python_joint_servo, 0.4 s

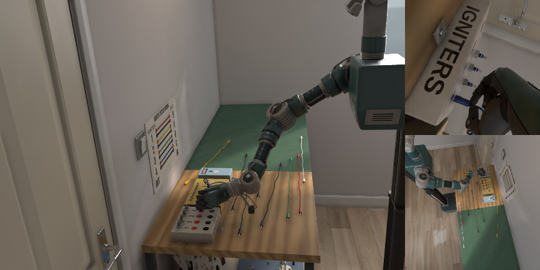R joints 60 4 -112 61 -24 -52 44, 669 88 72, 85 -39 -36, 42 91 2, 0, tips 15 38 105, 19 53 108, 7 44 64, -10 43 57, -22 41 52. Torso joints 874. Base. Camera 318 1413 851, 21 -91 -34, -98 -20 -8
arm.servo_j([1.043, 0.071, -1.947, 1.064, -0.425, -0.902, 0.772])
arm.gripper.move(0.000)
arm.move_thumb(0.015, 0.038, 0.105)
arm.move_index(0.019, 0.053, 0.108)
arm.move_middle(0.007, 0.044, 0.064)
arm.move_ring(-0.010, 0.043, 0.057)
arm.move_little(-0.022, 0.041, 0.052)
torso.move(0.874)
base.move(0.000, 0.000, 0.000)

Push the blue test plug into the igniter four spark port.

arm.servo_j([1.071, 0.093, -1.961, 1.157, -0.382, -0.960, 0.738])
arm.gripper.move(0.012)
arm.move_thumb(0.017, 0.028, 0.107)
arm.move_index(0.017, 0.067, 0.108)
arm.move_middle(0.007, 0.043, 0.071)
arm.move_ring(-0.010, 0.041, 0.065)
arm.move_little(-0.021, 0.040, 0.058)
